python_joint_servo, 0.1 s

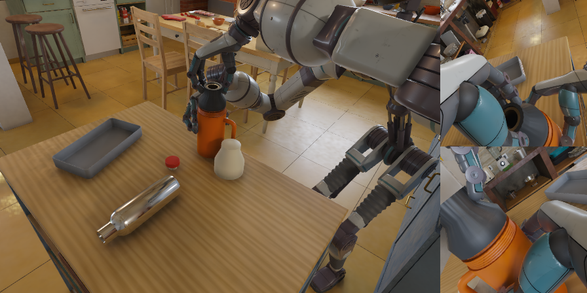R joints 34 35 9 128 77 -63 49, 610 -191 113, 3 91 -40, 100 -3 0, 87, tips 22 8 154, 30 118 157, 6 113 155. L joints 140 20 -91 113 78 -68 60, 612 -185 244, -1 1 -100, -78 62 1, 43, tips 22 -24 153, 35 -85 154, 8 -90 155. Torso joints 378. Base. Camera 922 501 581, -36 -72 -60, -91 41 5
right.servo_j([0.591, 0.611, 0.161, 2.240, 1.342, -1.108, 0.857])
right.gripper.move(0.087)
right.move_thumb(0.022, 0.008, 0.154)
right.move_index(0.030, 0.118, 0.157)
right.move_middle(0.006, 0.113, 0.155)
left.servo_j([2.450, 0.356, -1.591, 1.966, 1.361, -1.181, 1.049])
left.gripper.move(0.043)
left.move_thumb(0.022, -0.024, 0.153)
left.move_index(0.035, -0.085, 0.154)
left.move_middle(0.008, -0.090, 0.155)
torso.move(0.378)
base.move(0.000, 0.000, 0.000)

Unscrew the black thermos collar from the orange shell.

right.servo_j([0.587, 0.610, 0.165, 2.240, 1.345, -1.106, 0.856])
right.gripper.move(0.073)
right.move_thumb(0.022, 0.044, 0.150)
right.move_index(0.030, 0.107, 0.159)
right.move_middle(0.006, 0.098, 0.154)
left.servo_j([2.483, 0.268, -1.598, 1.970, 1.277, -1.438, 1.499])
left.gripper.move(0.028)
left.move_thumb(0.025, -0.060, 0.143)
left.move_index(0.032, -0.067, 0.149)
left.move_middle(0.008, -0.069, 0.148)
